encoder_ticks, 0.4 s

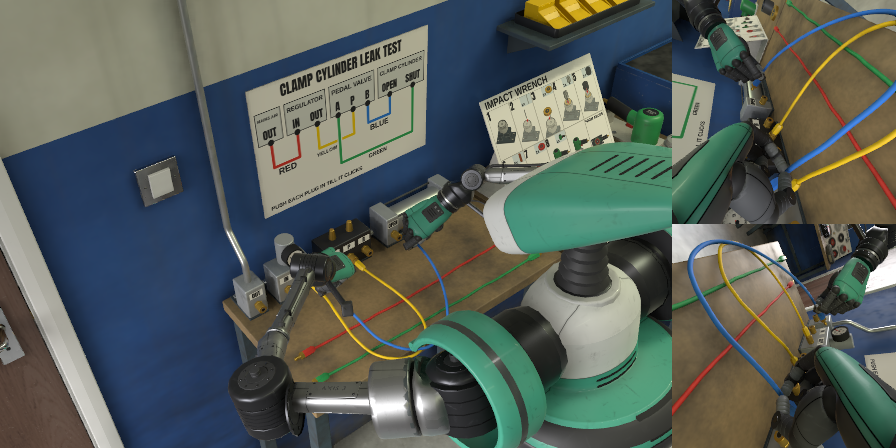R joints 81 54 -88 91 106 -40 -76, 573 -155 76, 46 2 -89, -3 100 0, 0, tips 18 38 107, 19 54 109, 7 45 62, -10 44 56, -22 42 50. L joints 76 47 -82 98 77 -40 -43, 569 90 85, 47 6 -88, -12 99 0, 0, tips 18 -39 107, 19 -53 109, 7 -46 62, -10 -43 56, -22 -42 50. Torso joints 269. Base. Camera -374 671 1139, 66 -43 -62, -58 -81 -6
2965,2657,1044,3084,3249,1594,1179,0,18,38,107,19,54,109,7,45,62,-10,44,56,-22,42,50,2916,2585,1111,3159,2922,1593,1559,0,18,-39,107,19,-53,109,7,-46,62,-10,-43,56,-22,-42,50,269,0,0,2048

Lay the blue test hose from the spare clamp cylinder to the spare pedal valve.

2907,2609,1084,2962,3348,1512,998,0,19,52,99,22,41,100,7,46,62,-10,44,56,-22,42,50,2916,2585,1111,3159,2922,1593,1559,0,20,-52,99,22,-40,101,7,-46,62,-10,-43,55,-22,-42,51,269,0,0,2048
